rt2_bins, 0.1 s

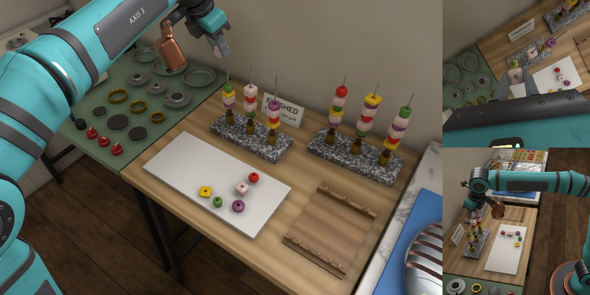R 732 55 298, 33 -13 -93, -36 -93 0, 28. Camera 120 -371 737, 55 41 -73, 54 -84 -6

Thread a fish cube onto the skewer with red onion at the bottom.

0 134 128 123 128 128 128 194
